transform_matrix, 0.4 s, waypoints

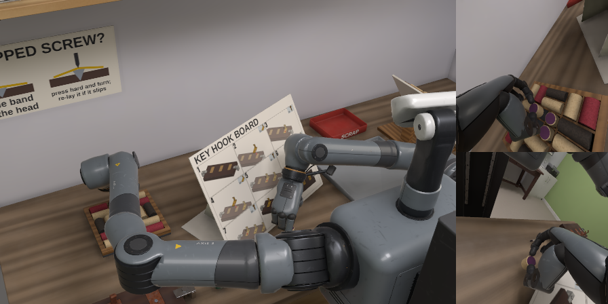R 380 43 803, 0 -1 -100, -64 77 0, 9, tips 17 27 108, 25 61 109, 6 45 64, -14 43 57. L 644 407 817, 0 -1 -100, -84 54 0, 9, tips 17 -28 108, 25 -61 109, 6 -45 63, -14 -43 56. Base. Camera -441 627 1793, 72 -35 -60, -43 -90 1
right matrix: -0.766 -0.643 -0.004 0.380 -0.643 0.766 -0.007 0.043 0.007 -0.003 -1.000 0.803; gripper: 0.009; thumb: 0.017 0.027 0.108; index: 0.025 0.061 0.109; middle: 0.006 0.045 0.064; ring: -0.014 0.043 0.057
left matrix: -0.542 -0.841 0.000 0.644 -0.841 0.542 -0.008 0.407 0.007 -0.004 -1.000 0.817; gripper: 0.009; thumb: 0.017 -0.028 0.108; index: 0.025 -0.061 0.109; middle: 0.006 -0.045 0.063; ring: -0.014 -0.043 0.056
base: 0.000 0.000 0.000

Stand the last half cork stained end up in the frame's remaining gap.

right matrix: -0.767 -0.642 -0.003 0.380 -0.642 0.767 -0.006 0.043 0.006 -0.002 -1.000 0.803; gripper: 0.000; thumb: 0.019 0.035 0.105; index: 0.024 0.053 0.105
left matrix: -0.541 -0.841 0.000 0.643 -0.841 0.541 -0.007 0.408 0.007 -0.004 -1.000 0.804; gripper: 0.000; thumb: 0.018 -0.034 0.106; index: 0.025 -0.055 0.106; middle: 0.006 -0.045 0.064; ring: -0.013 -0.043 0.056
